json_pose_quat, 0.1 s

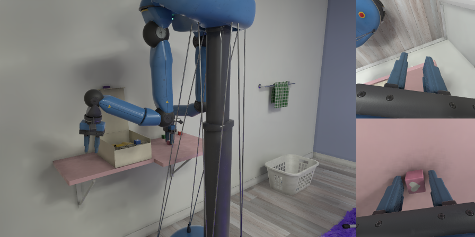R 386 -299 26, 2 2 -100, -94 33 -1, 46. L 263 457 211, 19 0 -98, 75 64 15, 30. Base. Camera -609 1116 556, 53 -82 -21, -84 -54 -1
{"right": {"position": [0.386, -0.299, 0.026], "rotation": [0.013, -0.577, 0.817, 0.002], "gripper": 0.046}, "left": {"position": [0.263, 0.457, 0.211], "rotation": [0.088, 0.421, 0.902, 0.041], "gripper": 0.030}, "base": [0.000, 0.000, 0.000]}

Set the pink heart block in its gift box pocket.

{"right": {"position": [0.387, -0.299, 0.025], "rotation": [0.008, -0.577, 0.817, 0.004]}, "left": {"position": [0.263, 0.456, 0.211]}}
